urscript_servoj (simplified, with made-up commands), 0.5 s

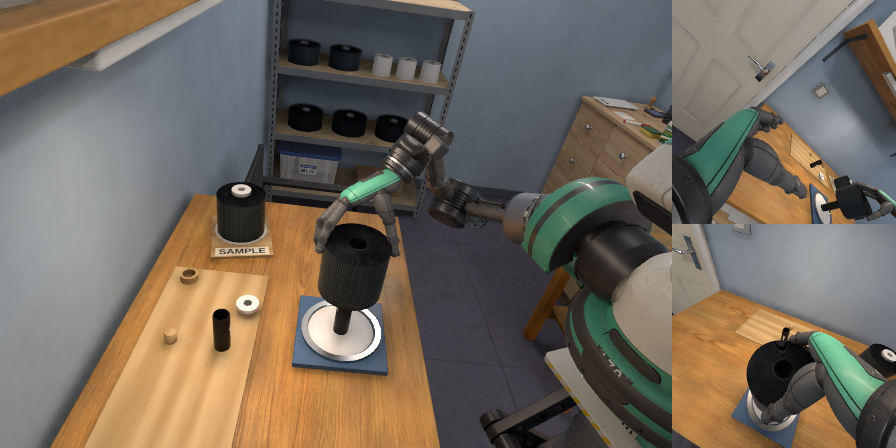R joints 33 61 11 131 -104 92 -124, 444 -253 212, 6 44 -89, 99 -16 -1, 96, tips 15 -14 122, 21 112 121, 4 109 125, -13 105 121, -28 102 104. L joints 12 29 46 129 92 -81 64, 418 304 268, 26 -96 -11, -96 -27 10, 96, tips 15 12 123, 21 -106 124, 4 -106 125, -13 -107 122, -28 -104 102. Torso joints 209. Base. Camera 663 275 639, -26 -79 -56, -97 23 12
right: servoj([0.5739, 1.0693, 0.1902, 2.2824, -1.8190, 1.6139, -2.1572])
right: rq_move(0)
right: set_thumb([0.015, -0.014, 0.122])
right: set_index([0.021, 0.112, 0.121])
right: set_middle([0.004, 0.109, 0.125])
right: set_ring([-0.013, 0.105, 0.121])
right: set_little([-0.028, 0.102, 0.104])
left: servoj([0.2115, 0.5040, 0.8082, 2.2589, 1.6132, -1.4155, 1.1097])
left: rq_move(0)
left: set_thumb([0.015, 0.012, 0.123])
left: set_index([0.021, -0.106, 0.124])
left: set_middle([0.004, -0.106, 0.125])
left: set_ring([-0.013, -0.107, 0.122])
left: set_little([-0.028, -0.104, 0.102])
set_torso([0.209])
set_base([0.000, 0.000, 0.0000])

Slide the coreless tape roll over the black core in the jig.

right: servoj([0.5170, 1.0535, 0.2175, 2.2939, -1.8418, 1.5988, -2.1737])
right: rq_move(5)
right: set_thumb([0.013, 0.003, 0.124])
right: set_index([0.020, 0.090, 0.127])
right: set_middle([0.005, 0.091, 0.127])
right: set_ring([-0.012, 0.096, 0.123])
set_base([0.000, 0.000, 0.0002])
